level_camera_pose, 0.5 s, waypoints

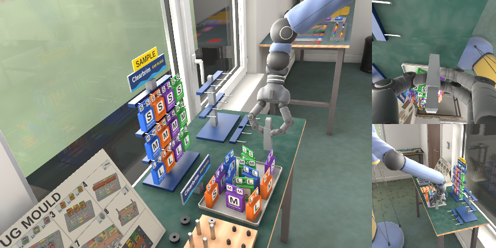R 220 598 894, -23 86 -45, 90 1 -44, 21, tips 0 -24 158, 15 20 160, -15 19 160. Base. Camera 692, -6 50 86, 99 13 0
R555650473477586455590501456021t500500500i500500500m500500500 B500500500

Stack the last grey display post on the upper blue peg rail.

R541620492457586474552500414006t500507497i500493497m500493497
